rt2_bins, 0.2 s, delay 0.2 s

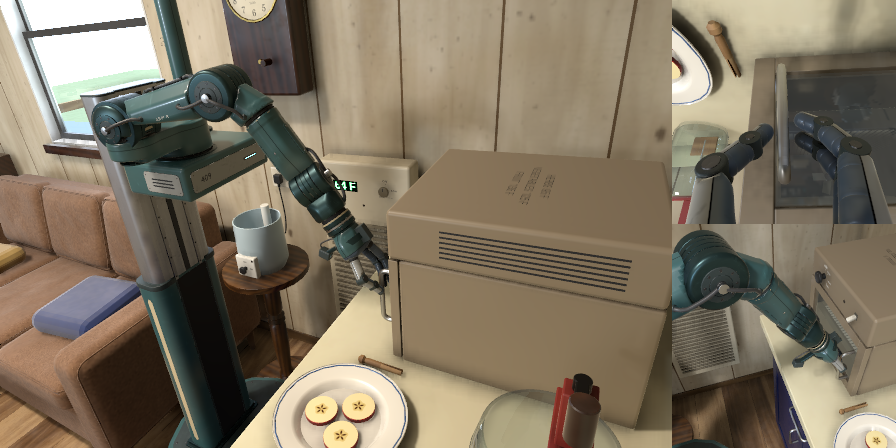R 586 -67 1045, 58 0 -82, 0 100 0, 17, tips 0 -16 122, 10 15 123, -10 15 123. Camera 899 -704 1526, -48 76 -44, 87 49 -10

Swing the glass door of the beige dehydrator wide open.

0 128 128 128 128 128 128 250 128 130 128 128 126 128 128 126 128
